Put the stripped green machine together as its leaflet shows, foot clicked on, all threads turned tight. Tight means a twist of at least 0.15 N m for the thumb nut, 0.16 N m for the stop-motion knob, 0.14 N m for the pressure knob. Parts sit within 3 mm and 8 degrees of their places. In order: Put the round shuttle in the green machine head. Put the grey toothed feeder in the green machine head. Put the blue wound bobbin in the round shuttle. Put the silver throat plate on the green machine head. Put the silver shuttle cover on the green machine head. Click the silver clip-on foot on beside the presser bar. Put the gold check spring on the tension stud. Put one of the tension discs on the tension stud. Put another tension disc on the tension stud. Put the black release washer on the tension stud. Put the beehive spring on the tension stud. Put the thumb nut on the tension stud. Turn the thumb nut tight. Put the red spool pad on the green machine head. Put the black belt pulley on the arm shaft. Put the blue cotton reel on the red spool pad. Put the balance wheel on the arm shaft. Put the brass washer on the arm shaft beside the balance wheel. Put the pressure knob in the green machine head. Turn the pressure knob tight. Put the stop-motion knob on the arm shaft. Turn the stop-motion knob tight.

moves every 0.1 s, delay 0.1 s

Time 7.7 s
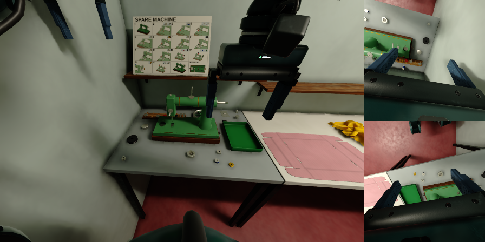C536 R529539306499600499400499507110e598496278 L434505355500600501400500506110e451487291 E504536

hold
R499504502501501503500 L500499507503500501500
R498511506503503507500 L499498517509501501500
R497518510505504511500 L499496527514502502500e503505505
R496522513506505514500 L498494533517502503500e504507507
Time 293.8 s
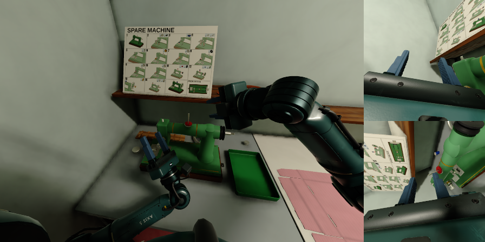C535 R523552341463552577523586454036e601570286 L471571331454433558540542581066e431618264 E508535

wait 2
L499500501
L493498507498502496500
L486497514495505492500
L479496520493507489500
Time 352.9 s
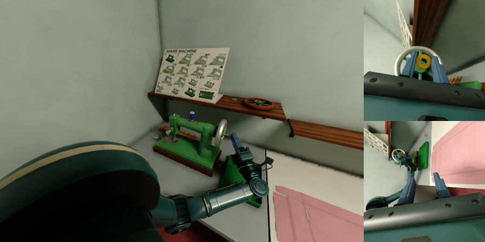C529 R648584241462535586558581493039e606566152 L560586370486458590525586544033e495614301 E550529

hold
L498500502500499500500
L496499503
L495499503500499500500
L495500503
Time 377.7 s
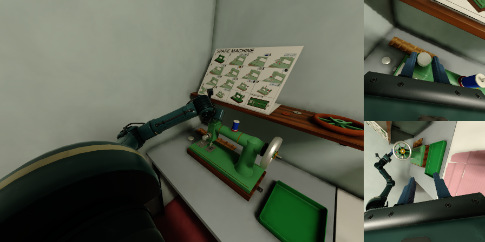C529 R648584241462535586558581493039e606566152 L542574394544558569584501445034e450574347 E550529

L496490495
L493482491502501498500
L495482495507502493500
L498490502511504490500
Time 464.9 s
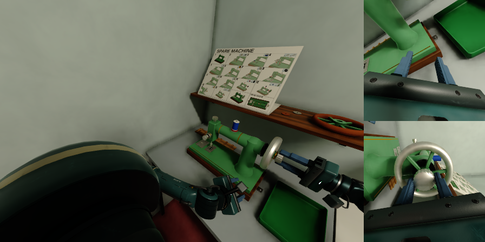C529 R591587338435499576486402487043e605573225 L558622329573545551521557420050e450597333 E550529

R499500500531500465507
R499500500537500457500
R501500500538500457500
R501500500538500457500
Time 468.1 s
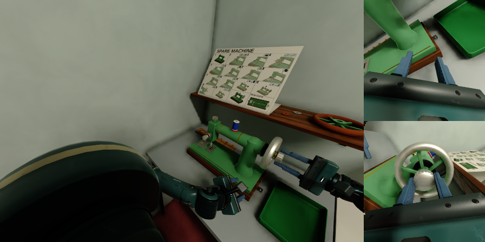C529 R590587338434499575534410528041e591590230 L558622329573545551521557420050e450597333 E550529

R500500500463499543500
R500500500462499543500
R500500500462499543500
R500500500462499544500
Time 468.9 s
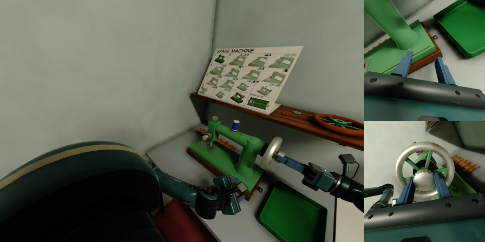C529 R590587338434499576564552556041e595587228 L558622329573545551521557420050e450597333 E550529

R500500500462499544500
R500500500462499544500
R500500501462499544500
R500500501463499543500
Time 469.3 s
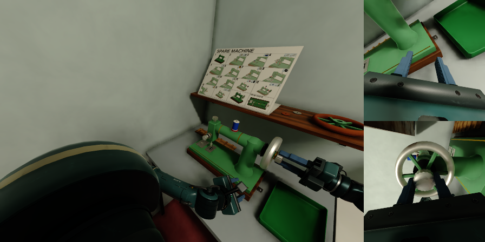C529 R590587338434499575512599512041e597585227 L558622329573545551521557420050e450597333 E550529

R500500501463500543500
R500500501462500543500
R500501500462499543500
R500501500462499543500
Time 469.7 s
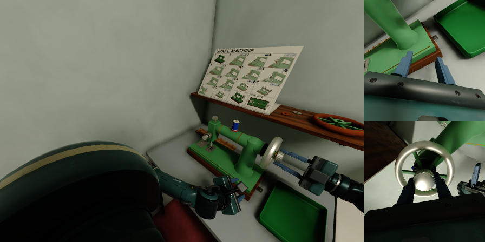C529 R590587338434498576453579461041e599583226 L558622329573545551521557420050e450597333 E550529

R500501500462499543500
R500501500461499543500
R500501500462498543500
R500501500462498543500
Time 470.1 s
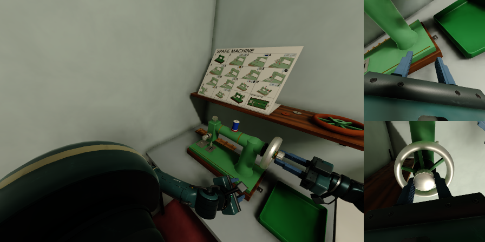C529 R590587338435499576424507435041e601580225 L558622329573545551521557420050e450597333 E550529

R500501500462498543500
R499501500462499544500
R499500500463499543500
R499500500463498543500
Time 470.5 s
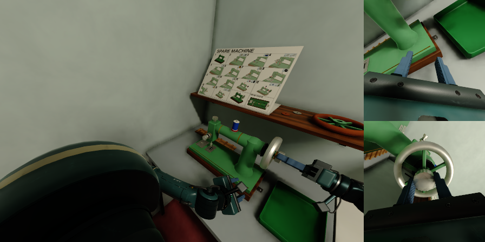C529 R590587338435499576446431453041e603577225 L558622329573545551521557420050e450597333 E550529

R499500500465498541500
R499500500477499526500e503491502
R499500500491499511500
hold
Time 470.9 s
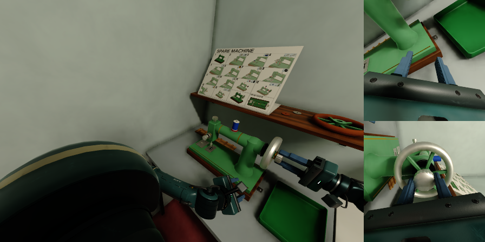C529 R590587338434499576487402487041e604573226 L558622329573545551521557420050e450597333 E550529

R499500500500500500500
hold
hold
hold
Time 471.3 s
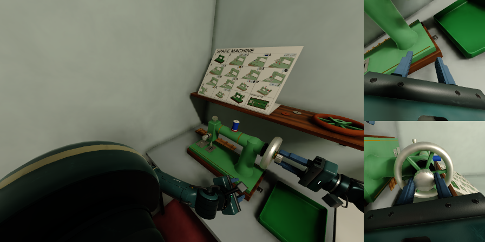C529 R590587338434499575487402488041e605573226 L558622329573545551521557420050e450597333 E550529

R499500500516500482510
R499500500531500465509
R500500500538501457500
R501500500538501456500
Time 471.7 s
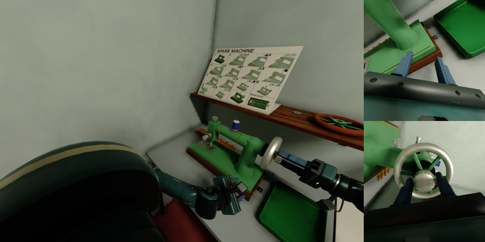C529 R590587338434499575465412468050e604574226 L558622329573545551521557420050e450597333 E550529

R501500500538501456500
R500500500537501457500
R500500500538501457500
R500500500538500457500
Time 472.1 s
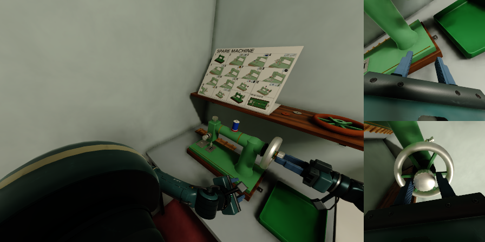C529 R590587338434499576427477436050e602578225 L558622329573545551521557420050e450597333 E550529

R500500500538500457500
R500500500538501457500
R500500500538501457500
R500500500537501457500
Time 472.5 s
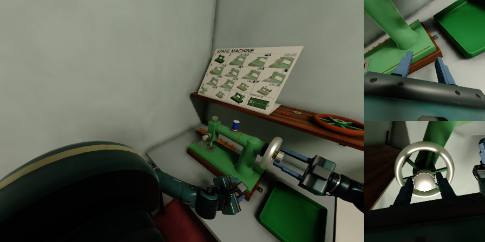C529 R590587338434499575438558447050e600581226 L558622329573545551521557420050e450597333 E550529

R500500500538501456500
R500500500538500456500
R500501500537500457500
R501500500538501457500
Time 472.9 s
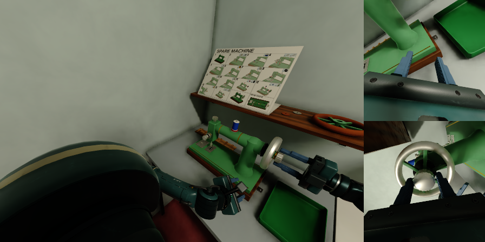C529 R590587338434499575498600500050e598584227 L558622329573545551521557420050e450597333 E550529

R500500500538501457500
R500500500538500457500
R500500501538500457500
R500500500537501458500
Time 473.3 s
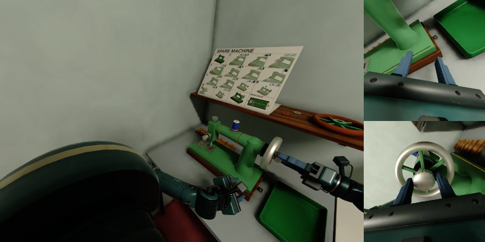C529 R590587338434499575549575544050e596586228 L558622329573545551521557420050e450597333 E550529

R500500500537501457500
R500500500538501456500
R500500500538500457500
R500500500538500457500
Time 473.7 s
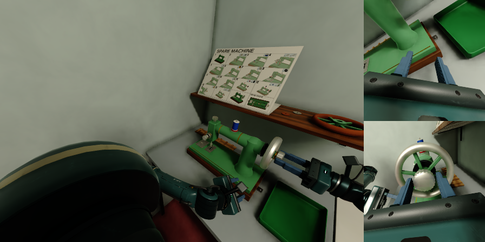C529 R590587338434499575575491565050e594588228 L558622329573545551521557420050e450597333 E550529

R500500500537501457500
R499500500537501457500
R500500500538500456500
R501500500535500460487
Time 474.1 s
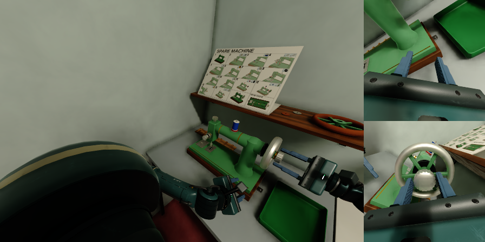C529 R590587338435499576552427544050e592590229 L558622329573545551521557420050e450597333 E550529

R500500500522500474500
R500500500506500493500
R499500500486500516500
R499500500470500534500
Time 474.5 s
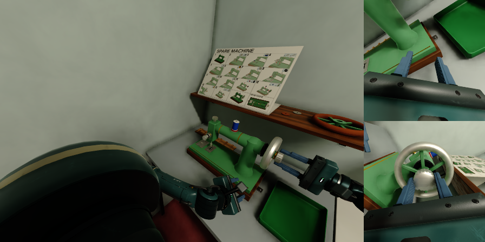C529 R590587338434499575523404518042e591590230 L558622329573545551521557420050e450597333 E550529

R499500500463499542500
R499500500462499544500
R499500500462499543500
R499500501464499541500
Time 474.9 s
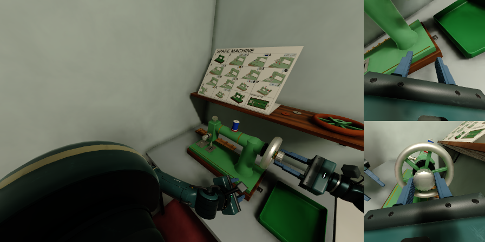C529 R590587338434499575567454558042e593589229 L558622329573545551521557420050e450597333 E550529

R499500501473499531500
R500500501481500521500
R500500501486500516500
R500500501487499515500
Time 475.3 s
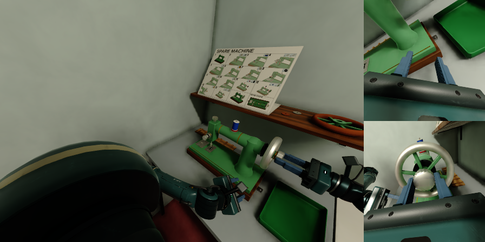C529 R590588338434499575575504566042e594588228 L558622329573545551521557420050e450597333 E550529

R500500501487499514500
R500499501486500516500
R500499501477500526500
R500499501468499536500
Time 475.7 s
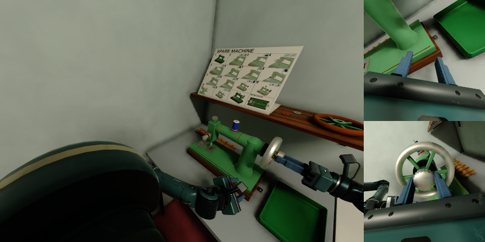C529 R590588338434499575569538561042e595587228 L558622329573545551521557420050e450597333 E550529

R500499501463499542500
R500500501464500542500
R500500501473500531500
R500500501481500521500
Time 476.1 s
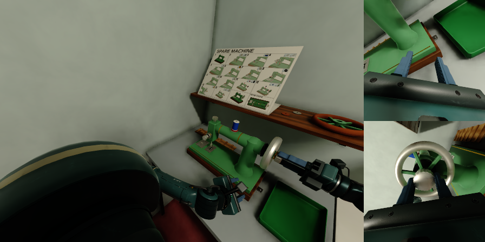C529 R590587338434499575535588532042e597586227 L558622329573545551521557420050e450597333 E550529

R500500501486500516500
R500500501488500515500
R500500501488500514500
R500500501486500516500
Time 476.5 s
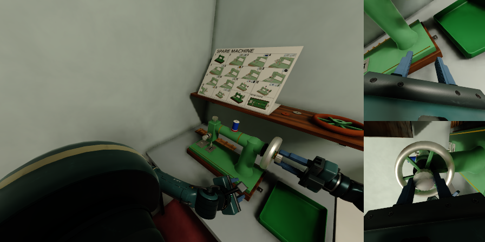C529 R590587338434499575507599507042e598585227 L558622329573545551521557420050e450597333 E550529

R500500501477500526500
R500500501468499537500
R500500501463499542500
R500501501462500543500
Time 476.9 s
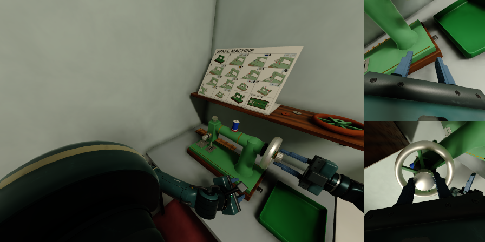C529 R590587338434499575473594478042e599583226 L558622329573545551521557420050e450597333 E550529

R500501501462500543500
R500501501462499544500
R500501501462499543500
R499501501462499543500
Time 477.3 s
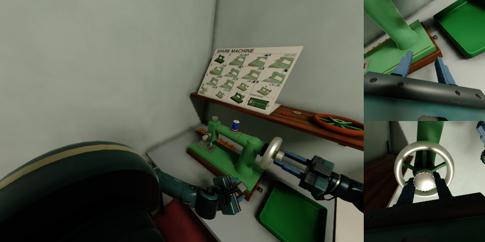C529 R590587338434498575427526437041e601580226 L558622329573545551521557420050e450597333 E550529

R499500501462499542500
R499500501462499542500
R499500501462499543500
R499500501464499542500
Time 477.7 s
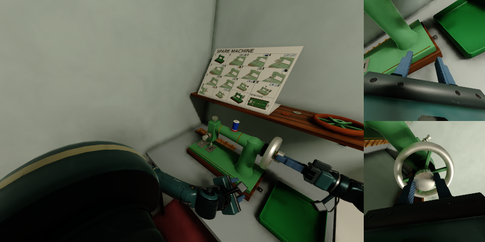C529 R590587338435499576432456441041e603577226 L558622329573545551521557420050e450597333 E550529

R499500501472498532500
R499500501482498521500
R499500501486499516500
R499500501488500515500
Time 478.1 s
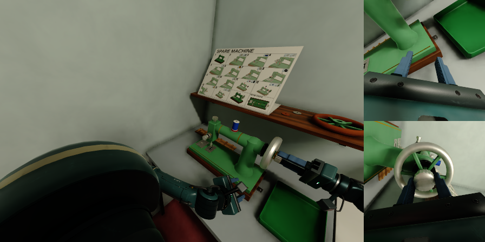C529 R590587338434499575465412469041e604574226 L558622329573545551521557420050e450597333 E550529

R499500501488499515500
R499500501489499513500
R499500501493499509500
hold
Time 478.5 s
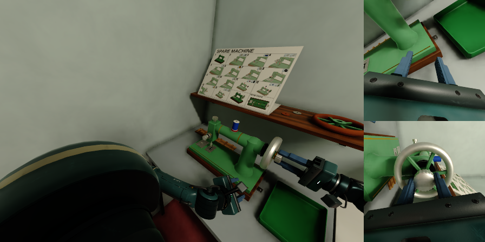C529 R590587338434499575486402487041e604573226 L558622329573545551521557420050e450597333 E550529

R499500501500500500500
hold
hold
R499500501516500482510
R499500501531500465509
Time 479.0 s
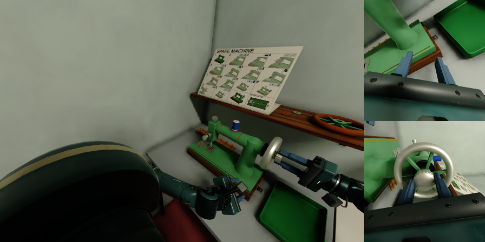C529 R590587338434499575488401488041e604573226 L558622329573545551521557420050e450597333 E550529

R500500500537501457500
R501500500538501457500
R501500500538501456500
R500500500538500456500
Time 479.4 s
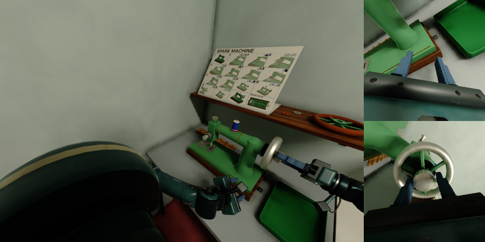C529 R590587338434499575441439448050e603576226 L558622329573545551521557420050e450597333 E550529

R499499500538500457500
R500501500538500457500
R500500500538501457500
R500500500538501457500
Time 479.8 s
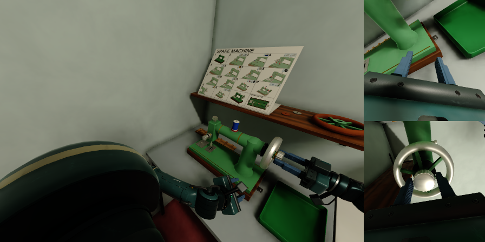C529 R590587338434499575426518435050e601579226 L558622329573545551521557420050e450597333 E550529

R500500500538501457500
R500501500537501457500
R500500500538501456500
R500499500538500457500
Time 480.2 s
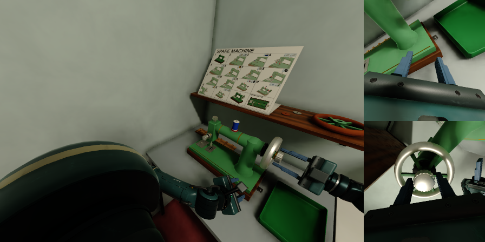C529 R590588338434499575460585466050e599583226 L558622329573545551521557420050e450597333 E550529

R500500500538500457500
R500501500537501457500
R500500500538501456500
R500500500538500457500
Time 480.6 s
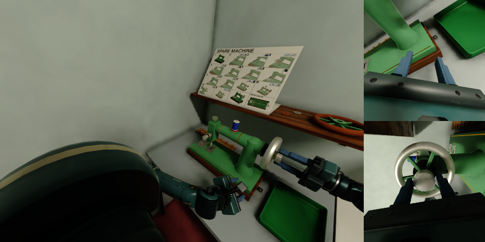C529 R590587338434499575521596519050e597585227 L558622329573545551521557420050e450597333 E550529

R500500500538500457500
R500500500538501457500
R500500500538501457500
R500500500538500457500
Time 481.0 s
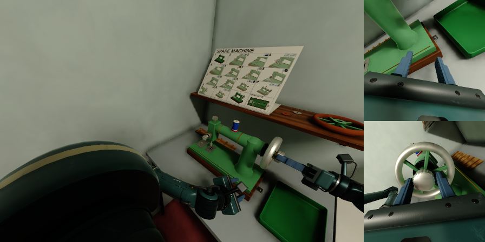C529 R590587338434499575568543560050e595587228 L558622329573545551521557420050e450597333 E550529

R500500500538500456500
R500500500537501457500
R500500500538501457500
R500500500537500457500
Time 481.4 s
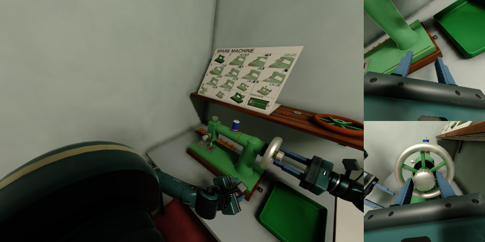C529 R590587338434499575570461560050e593589229 L558622329573545551521557420050e450597333 E550529

R500500500538500456500
R500500500535500460487
R500500501522500475500
R500500501506500494500
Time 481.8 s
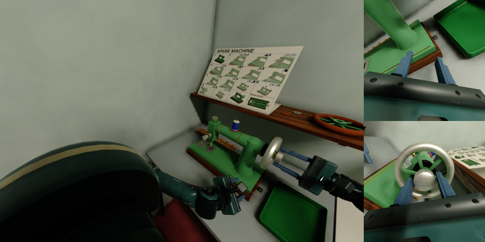C529 R590587338434499575527406523050e591590230 L558622329573545551521557420050e450597333 E550529

R499501500486500516500
R499500500470500534500
R499500500463500542493
R499500500464499541504
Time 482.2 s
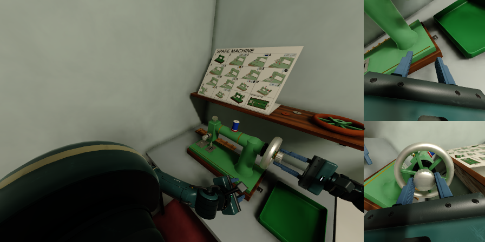C529 R590587338434499575535411529043e592590230 L558622329573545551521557420050e450597333 E550529

R500500500472499531500
R500500500481499521500
R500500500486499516500
R500500500487499514500
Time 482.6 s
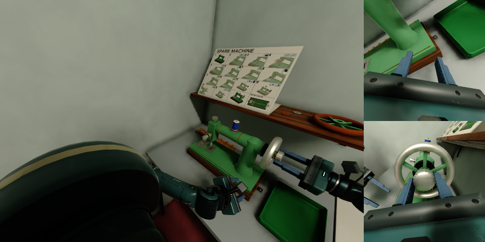C529 R590587338435499576571464561043e593589229 L558622329573545551521557420050e450597333 E550529

R500500500488499514500
R500500500486499516500
R500500500477499526500
R500500501470499535500
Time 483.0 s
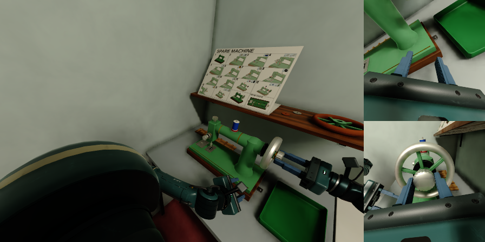C529 R590587338435499576575488565043e594588229 L558622329573545551521557420050e450597333 E550529

R500500501473499530500
R500500501482499520500
R500500501486499516500
R500500501487499515500
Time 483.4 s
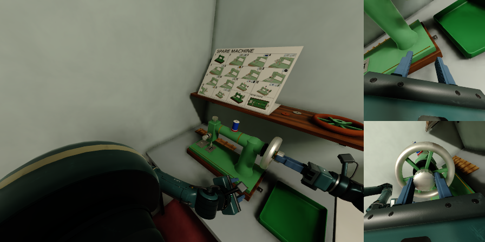C529 R590587338435499576567544559043e595587228 L558622329573545551521557420050e450597333 E550529

R500500501488499515500
R500500501486499516500
R500500501478499526500
R500500501469499537500
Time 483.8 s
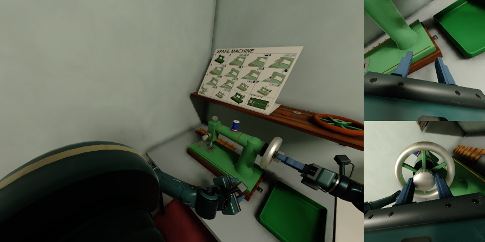C529 R590587338434499575556566550043e596586228 L558622329573545551521557420050e450597333 E550529

R500500501463499543500
R500500501462499544500
R500500501462500544500
R500500501462500544500
